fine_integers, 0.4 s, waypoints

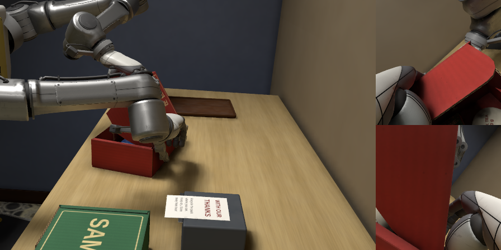R 729 -50 46, 0 42 -91, 0 91 42, 37, tips 14 24 134, 24 77 135, 7 78 135, -11 78 131. L 611 -12 142, 21 0 -98, -98 -2 -21, 95, tips 11 -1 134, 25 -113 133, 6 -113 133, -12 -111 129. Base. Camera 1028 -963 473, -25 90 -35, 96 29 6
72874,-4990,4629,77,30655,6836,3727,1420,2378,13376,2400,7696,13508,665,7753,13515,-1130,7827,13098,61099,-1206,14198,-21244,20916,-2238,9501,1058,-145,13351,2472,-11262,13273,614,-11270,13345,-1187,-11094,12902,0,0,0

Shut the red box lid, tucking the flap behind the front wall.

73450,-5782,5145,-26,30661,6878,3829,1449,2359,13379,2599,7884,13607,668,7767,13517,-1132,7819,13100,60318,-957,10742,-22363,21957,-40,7869,1140,-726,13441,2365,-7452,13477,605,-7469,13346,-1091,-8297,13104,3,-13,1
